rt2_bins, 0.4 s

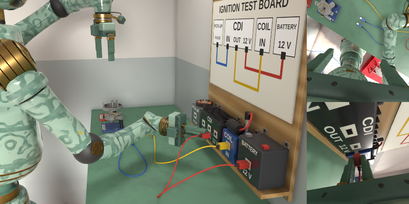R 609 -341 934, 43 -90 0, 0 0 100, 15. L 412 -1 1176, 0 0 -100, 0 -100 0, 110. Base. Camera 16 -1015 1291, 49 83 -26, 86 -51 -1

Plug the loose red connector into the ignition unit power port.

0 134 126 128 128 128 127 255 128 128 128 128 128 128 0 128 128 128
